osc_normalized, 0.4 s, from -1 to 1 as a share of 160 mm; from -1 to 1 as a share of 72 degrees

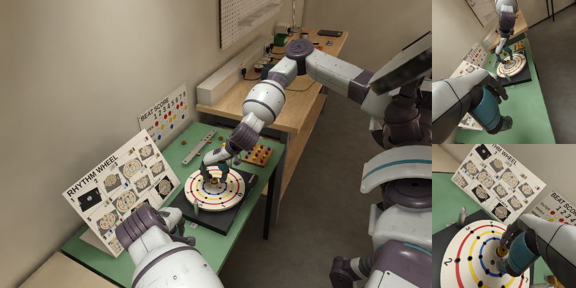R 676 -8 100, 0 -3 -100, 98 17 0, 36, tips 21 30 153, 33 86 154, 9 86 154. L 598 387 214, 1 0 -100, -42 91 0, 42, tips 22 -27 153, 34 -89 154, 9 -89 154. Base. Camera 246 748 923, 39 -70 -60, -89 -46 -4

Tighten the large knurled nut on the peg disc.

[0.006, -0.011, -0.005, 0.000, 0.008, 0.440, 0.39, 0.000, 0.000, 0.000, 0.000, 0.000, 0.000, 0.000, 0.000, 0.000, 0.000, 0.000, 0.000, 0.000, 0.000, 0.000, 0.29, 0.000, 0.000, 0.000, 0.000, 0.000, 0.000, 0.000, 0.000, 0.000, 0.000, 0.000, 0.000]
